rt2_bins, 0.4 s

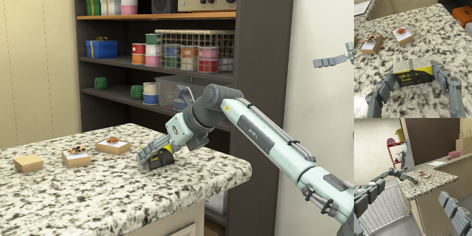R 392 1 1143, 34 94 -7, 84 -34 -42, 116. L 549 489 933, 77 1 -63, 1 -100 0, 76. Camera -69 1002 1218, 71 -66 -24, -68 -73 1

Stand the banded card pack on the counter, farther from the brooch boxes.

0 128 128 128 128 128 128 0 128 128 133 128 128 128 99
